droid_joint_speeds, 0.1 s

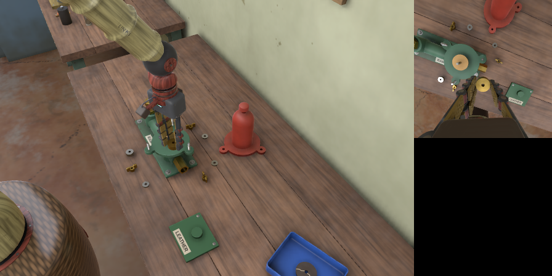R joints 5 11 34 101 -1 34 -8, 528 -45 173, 0 -1 -100, 6 -100 1, 33. Torso joints 356. Camera 100 -603 902, 49 48 -72, 67 -74 -3

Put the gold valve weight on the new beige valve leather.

[-0.34, 0.21, -0.06, -0.24, 0.00, 0.09, 0.34, 0.79, 0.000]
